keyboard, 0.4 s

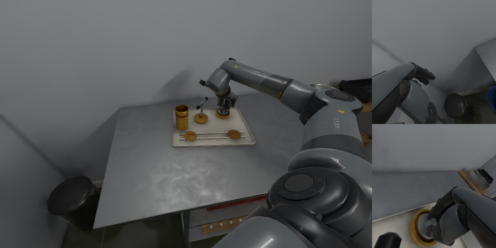R 196 469 629, 0 100 0, 78 0 63, 6, tips 17 33 123, 25 58 125, 6 53 123, -14 42 57. L -449 204 251, 0 100 0, 53 0 -85, 96, tips 17 13 122, 29 -106 123, 6 -107 125, -18 -107 121. Base. Head -32 42. Camera 1331, 0 67 74, 100 0 0

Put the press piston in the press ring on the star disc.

R> q1 z2 thumb -3 -11 3 index 1 9 3 middle 0 2 1
